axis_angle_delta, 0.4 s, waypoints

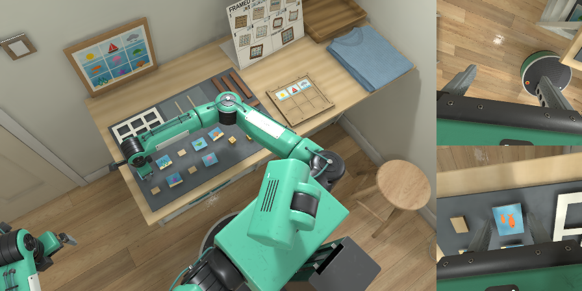R 562 160 30, 0 0 -100, 99 -12 0, 60. L 423 523 266, 0 0 -100, 0 -100 0, 110. Base. Camera 75 247 1188, 29 -30 -91, -67 -74 3

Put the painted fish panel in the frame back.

right position: -0.1 -0.1 0.0; rotation: -0.11 0.12 -0.99 0.5; gripper: 4.4
left position: 0.0 0.0 0.0; rotation: 0.65 -0.76 -0.02 0.1
base: 0.0 0.0 0.0
